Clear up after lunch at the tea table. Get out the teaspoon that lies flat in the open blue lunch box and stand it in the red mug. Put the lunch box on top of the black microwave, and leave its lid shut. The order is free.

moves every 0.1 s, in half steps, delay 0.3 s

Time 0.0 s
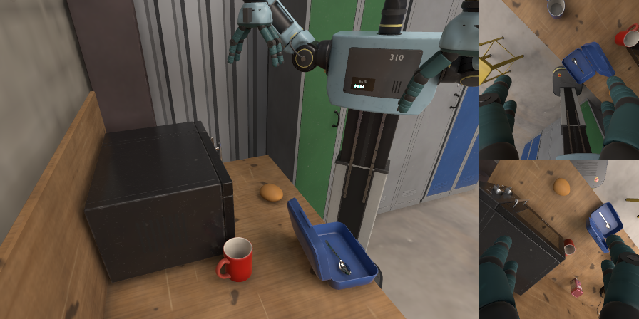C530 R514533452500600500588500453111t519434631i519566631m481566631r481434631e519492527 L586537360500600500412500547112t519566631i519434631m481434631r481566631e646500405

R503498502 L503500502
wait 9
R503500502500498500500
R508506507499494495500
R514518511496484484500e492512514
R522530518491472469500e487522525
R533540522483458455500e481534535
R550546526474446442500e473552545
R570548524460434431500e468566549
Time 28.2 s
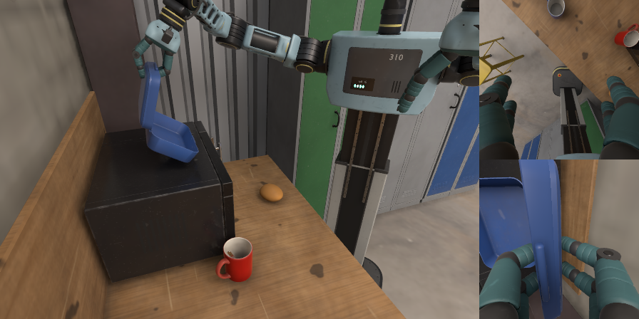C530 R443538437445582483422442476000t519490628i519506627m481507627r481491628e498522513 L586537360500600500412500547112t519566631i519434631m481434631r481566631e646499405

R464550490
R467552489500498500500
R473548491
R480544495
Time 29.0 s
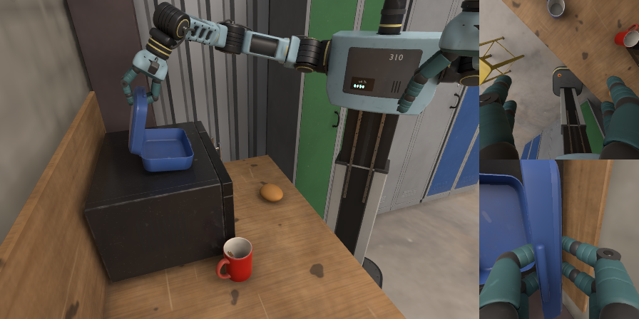C530 R433555434446582483422443476000t519491628i519506627m481507627r481491628e496526511 L586537360500600500412500547112t519566631i519434631m481434631r481566631e647499405

R524508507495500516500
hold
R504504500501500503500
hold
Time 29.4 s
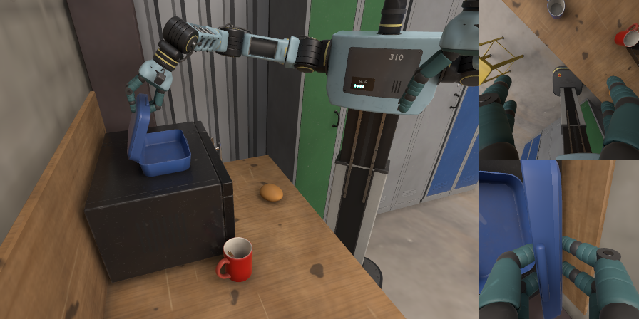C530 R434559435438576481428435477000t519491628i519506627m481507627r481492628e496530516 L586537360500600500412500547112t519566631i519434631m481434631r481566631e647499405

R502502501
R502498501500500500500
hold
hold
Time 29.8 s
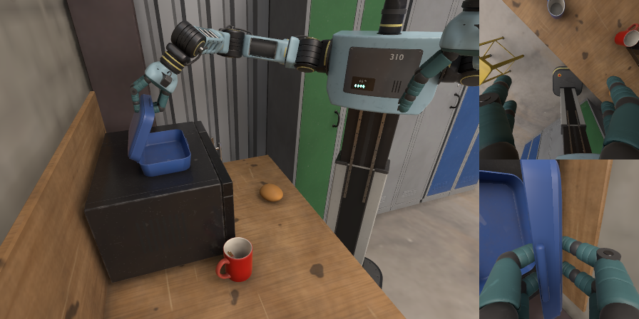C530 R436559435435573480430432478000t519491628i519506628m481507627r481492628e496531518 L586537360500600500412500547112t519566631i519434631m481434631r481566631e646500405

hold
Ri500483491m500482490r500524484
R503496502
hold
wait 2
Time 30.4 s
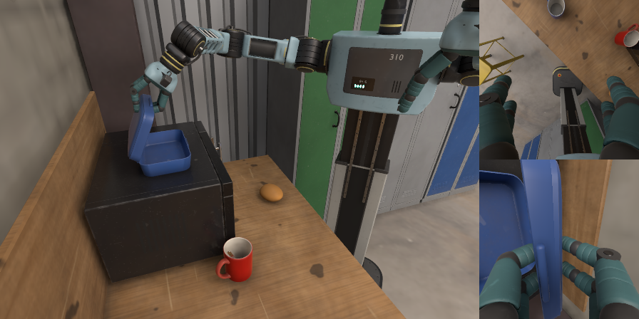C530 R435559435435573480430432478000t519491628i519506628m481507627r481492628e496531518 L586537360500600500412500547112t519566631i519434631m481434631r481566631e646500405

R506498501
Rt500508496i500488493m500487493r500518489
R504498500t500502499i500496498m500496498r500505497
R504500500t500499500i500501500m500501500r500499500
R508506502501500498500t500497500i500503500m500503500r500497500
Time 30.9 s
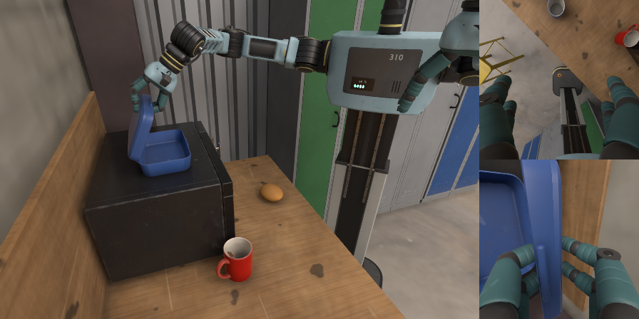C530 R435559435435573480430432478000t519491628i519506628m481507627r481492628e496531518 L586537360500600500412500547112t519566631i519434631m481434631r481566631e646499405

R512512503502500497500t500499500i500501500m500501500r500499500
R514514504t500498500i500502500m500502500r500498500
R516512505502500497500t500492501i500509501m500508501r500492501
R517510506500500496500t500482502i500520502m500520502r500481502
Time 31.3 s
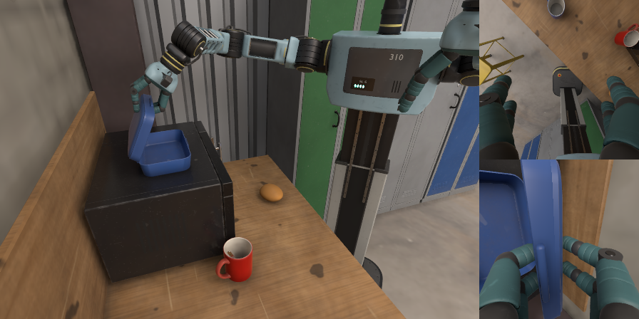C530 R436560435435573480430432478003t519489628i519509628m481509628r481489628e496531518 L586537360500600500412500547112t519566631i519434631m481434631r481566631e646499405

R519510507500500496500t500490502i500512502m500511502r500490502
R521510508500500496500t500483502i500519502m500519502r500481502
R519510507503500495500t500493501i500509501m500509501r500492501
R520510505503500495500t500483501i500519501m500519501r500481501
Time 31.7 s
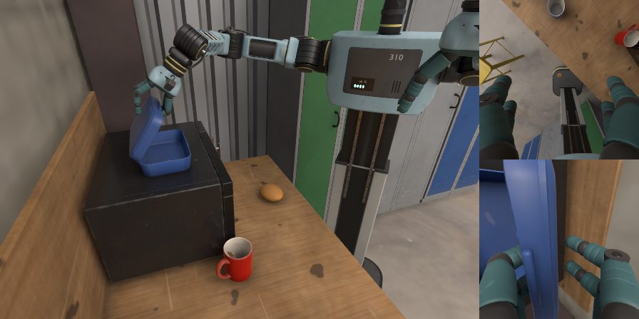C530 R438562436437575481428434478025t519478630i519520629m481520629r481479629e496531519 L586537360500600500412500547112t519566631i519434631m481434631r481566631e646500405

R519510504t500495500i500506500m500507500r500494500
R520510505500500496500t500485500i500516500m500516500r500485500
R519512507500500496500t500488500i500514500m500514500r500487500
R519512507500500496500
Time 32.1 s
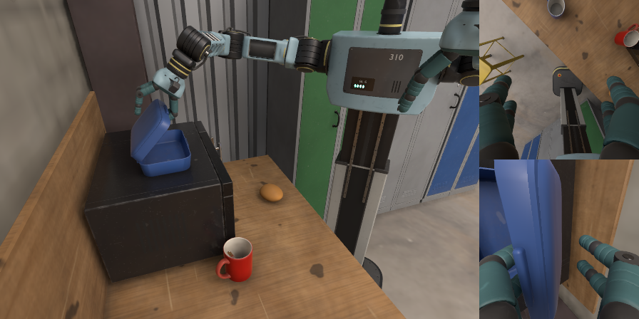C530 R441565437439577481427436477055t519464631i519535631m481535631r481465631e496532520 L586537360500600500412500547112t519566631i519434631m481434631r481566631e646499405

R519516507i500507500m500507500
R522524506501500498500
R527534509501500498500
R530538511502500497500
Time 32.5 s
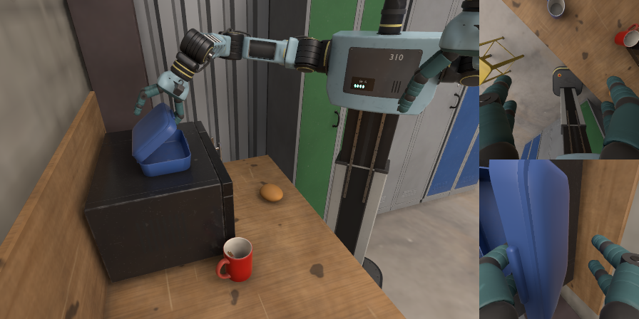C530 R444567437441578482425438477081t519451631i519549631m481549631r481451631e496533521 L586537360500600500412500547112t519566631i519434631m481434631r481566631e646500405

R533536511501500494500
R538528511503500490500
R539518512505500484500
R545508515508500475500
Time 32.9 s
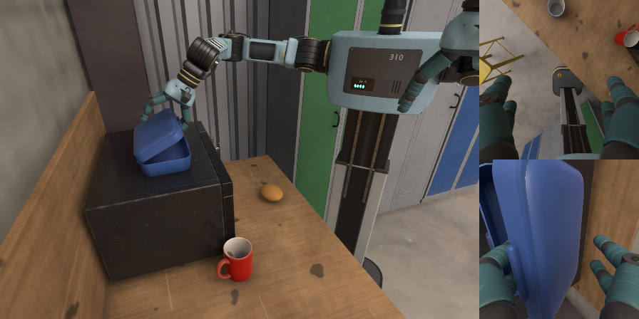C530 R448573439442579482424439476083t519450631i519550631m481550631r481450631e496535523 L586537360500600500412500547112t519566631i519434631m481434631r481566631e646500405

R552502515510500464500
R560496517513500459500
R564492518514500454500
R561492518513500459500
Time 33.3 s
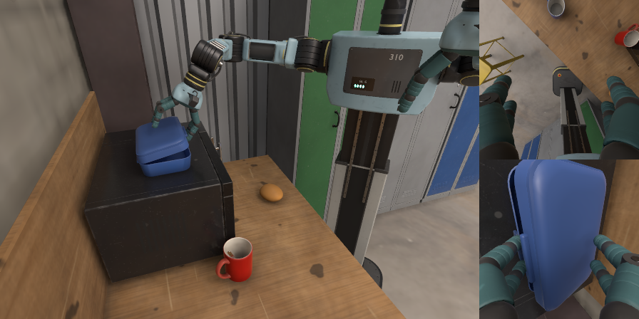C530 R455577441451586485418449474083t519450631i519550631m481550631r481450631e497535525 L586537360500600500412500547112t519566631i519434631m481434631r481566631e646500405

R552494515511500467500
R533496511508500479500
hold
hold
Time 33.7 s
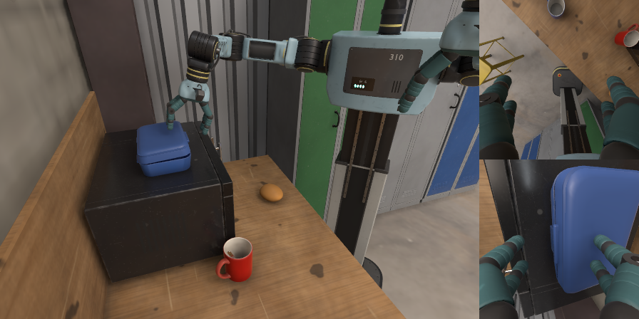C530 R465576444473596492408472471084t519450631i519550631m481550631r481450631e496534523 L586537360500600500412500547112t519566631i519434631m481434631r481566631e646500405

hold
hold
hold
hold
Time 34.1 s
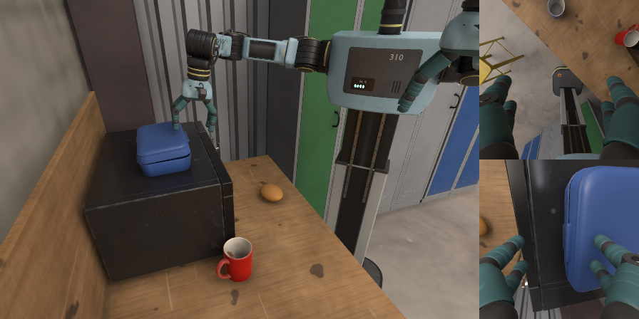C530 R468576445480598494407479471084t519450631i519550631m481550631r481450631e496534522 L586537360500600500412500547112t519566631i519434631m481434631r481566631e646500405

R506498501
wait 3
R508508502498502499500
R513518506
R513524506
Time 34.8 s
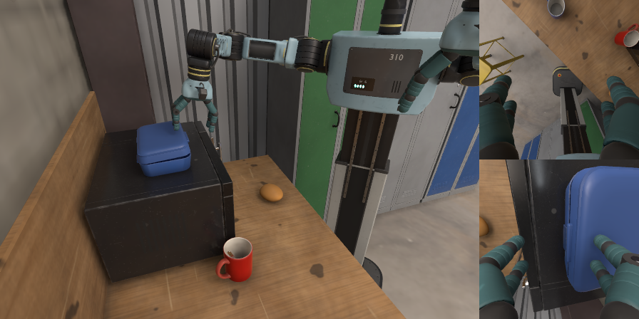C530 R468576445480598494407479471084t519450631i519550631m481550631r481450631e496534522 L586537360500600500412500547112t519566631i519434631m481434631r481566631e646500405

R510524503
R504522500
R504524500
R502528501
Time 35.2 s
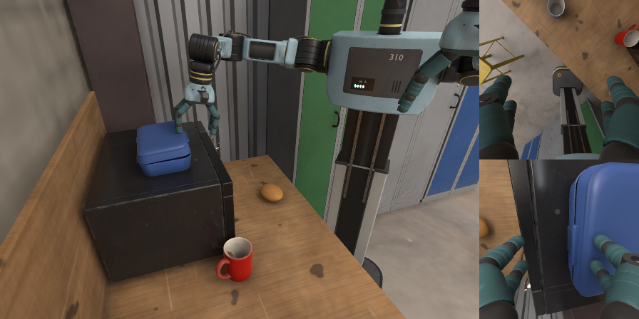C530 R469579445480598494406479472084t519450631i519550631m481550631r481450631e496535523 L586537360500600500412500547112t519566631i519434631m481434631r481566631e646500405

R500530500
R496526500i500496501m500496501
Rm500495502
Ri500494502m500494502
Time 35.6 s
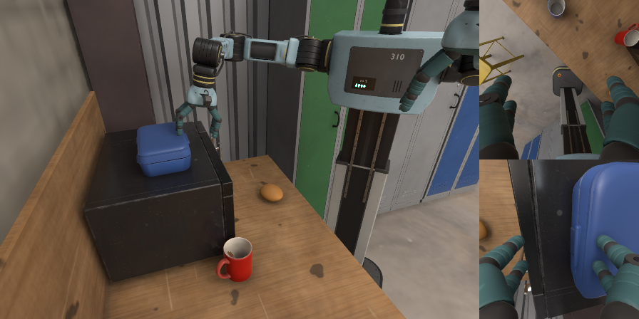C530 R470581446478597493407477472087t519450631i519553630m481553630r481450631e496535524 L587537360500600500412500547112t519566631i519434631m481434631r481566631e646500405

R496520500i500493502m500493503
Ri500492502m500492503
R496516500i500491502m500491503
R495496501i500491502m500490502
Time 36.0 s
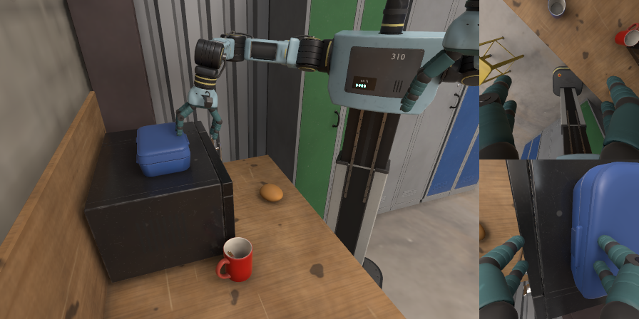C530 R470582445477597492407475472088t519450631i519554630m481555630r481450631e496536524 L587537360500600500412500547112t519566631i519434631m481434631r481566631e646500404

R495472501i500490502m500490502
R497444501500498496500m500490502
R505418503498498503500t500494500i500499502m500499502r500495500e502476497
R524406510496500514500i500507500m500507500
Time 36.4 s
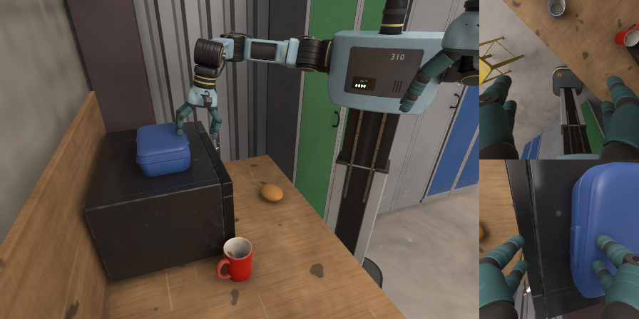C530 R470581445477597493407476472085t519450631i519551631m481552631r481450631e496536524 L587537360500600500412500547112t519566631i519434631m481434631r481566631e646500404

R540404515495500520500t500494500i500511499m500511499r500494500
R552418518494500525500t500493500i500513498m500513498r500492500
R555432517492500525500t500494500i500511499m500511499r500493500
R552452515494500522500t500491500i500511499m500512499r500490500
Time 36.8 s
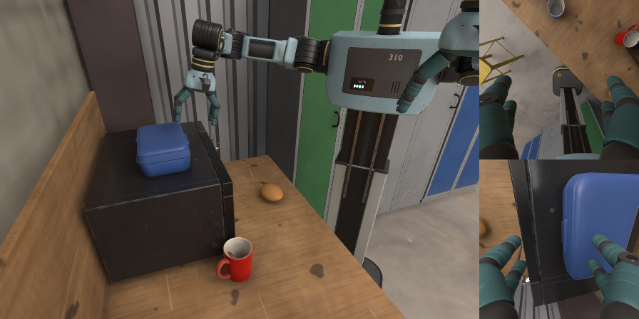C530 R471568446474596492408473472088t519445631i519549633m481549633r481446631e497533524 L586537360500600500412500547112t519566631i519434631m481434631r481566631e646499405

R544468512495500516500m500508499
R530482509
Ri500502500
hold
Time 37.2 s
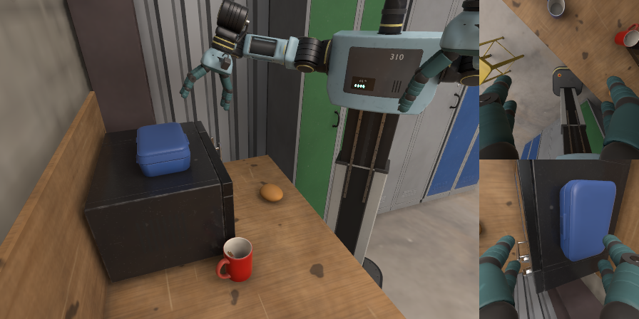C530 R479557448460591487413458473110t518436631i519563631m481563632r481437631e498532528 L586537360500600500412500547112t519566631i519434631m481434631r481566631e646500405

hold
hold
hold
hold
hold
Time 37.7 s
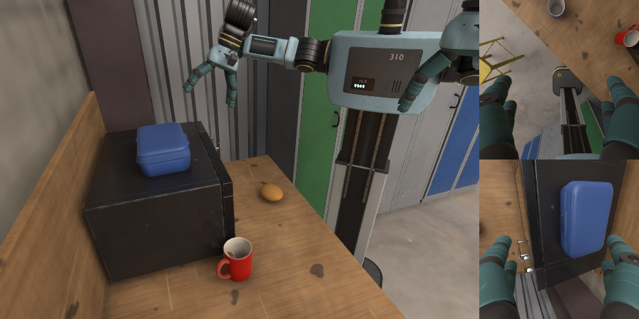C530 R482555449459590487414456474111t518434631i519566631m481566631r481434631e498532528 L586537360500600500412500547112t519566631i519434631m481434631r481566631e646499405

hold
hold
hold
hold
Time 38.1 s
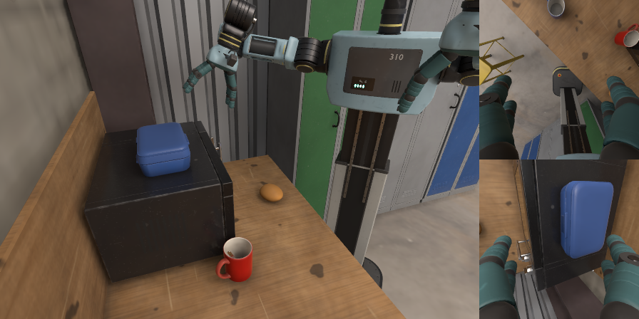C530 R481555449459590487414457474111t518434631i519566631m481566631r481434631e498532528 L586537360500600500412500547112t519566631i519434631m481434631r481566631e646499405

hold
hold
hold
hold
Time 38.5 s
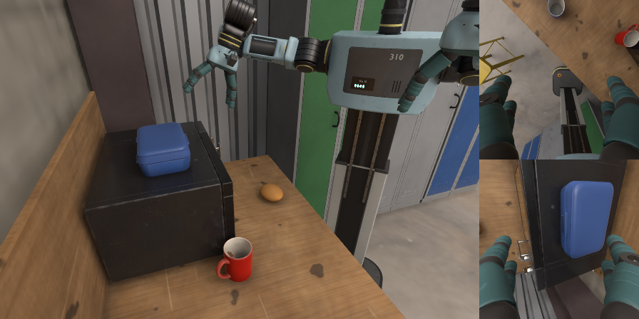C530 R481555449459590487414457474111t518434631i519566631m481566631r481434631e498532528 L586537360500600500412500547112t519566631i519434631m481434631r481566631e646499405

done
